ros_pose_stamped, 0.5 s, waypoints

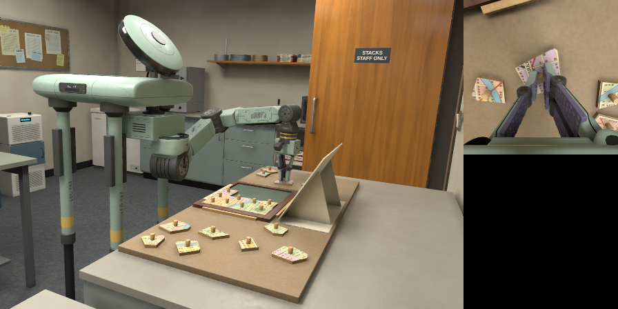R 576 275 43, 0 0 -100, -97 24 0, 8. Base. Camera 950 -1096 403, -40 90 -20, 91 41 4
pose: {position: {x: 0.5763, y: 0.2754, z: 0.0434}, orientation: {x: 0.617, y: -0.787, z: 0.000, w: 0.000}}
gripper: {position: 0.0081}
base: {forward: 0.0000, left: 0.0000, turn_left: 0.000}

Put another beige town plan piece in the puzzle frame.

pose: {position: {x: 0.5635, y: 0.2256, z: 0.0862}, orientation: {x: 0.617, y: -0.787, z: 0.000, w: 0.000}}
gripper: {position: 0.0002}
